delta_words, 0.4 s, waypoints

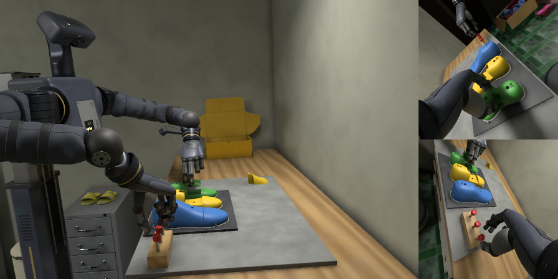R -139 295 636, 0 100 0, 69 0 72, 27, tips 15 25 124, 24 68 126, 6 68 125, -10 40 66, -21 39 59. L -86 319 1022, 3 100 -2, -1 2 100, 35, tips 15 -21 124, 24 -71 125, 7 -71 125, -10 -42 56, -22 -42 51. Camera 402, -1 17 98, 100 6 0

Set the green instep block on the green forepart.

R right 0 open 1t500500500i500500500m500500500r500500500l500500500 L down 10 tipaway 0 close 15t503465488i498518495m499518494r500500501l500500500
